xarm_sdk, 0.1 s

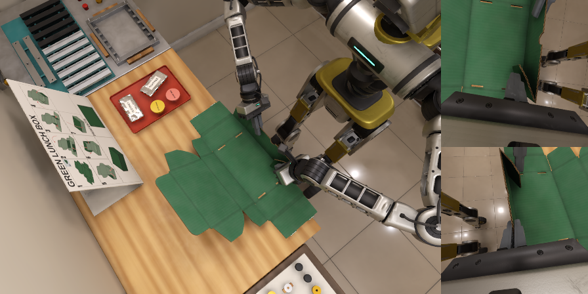R 349 -83 54, 15 65 -75, 97 4 23, 3. L 379 63 60, 2 -44 -90, -100 5 -5, 0. Base. Camera 719 194 1038, -21 -29 -93, -81 58 0
right.set_servo_cartesian([348.7, -83.0, 54.1, 163.0, -38.6, 103.3])
right.set_gripper_position(21)
left.set_servo_cartesian([379.0, 63.5, 59.8, -176.6, -25.8, -94.6])
left.set_gripper_position(0)
base.move(0.0, 0.0, 0.0)

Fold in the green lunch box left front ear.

right.set_servo_cartesian([348.7, -82.2, 53.8, 163.4, -38.6, 103.3])
right.set_gripper_position(0)
left.set_servo_cartesian([363.9, 52.3, 57.6, -179.9, -27.8, -89.6])
left.set_gripper_position(1)
